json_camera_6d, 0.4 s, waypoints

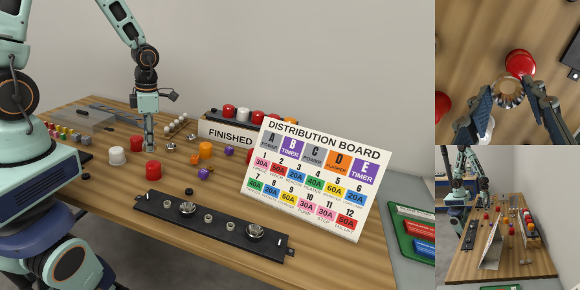R -228 -9 866, -9 86 50, 31 50 -81, 45. Base. Camera 558, 8 -87 -49
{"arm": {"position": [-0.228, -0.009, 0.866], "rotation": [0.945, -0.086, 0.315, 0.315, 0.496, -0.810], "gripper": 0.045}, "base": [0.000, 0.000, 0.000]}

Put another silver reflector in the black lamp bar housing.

{"arm": {"position": [-0.151, 0.079, 0.780], "rotation": [0.968, -0.047, 0.248, 0.238, 0.498, -0.834], "gripper": 0.040}, "base": [0.000, 0.000, 0.000]}
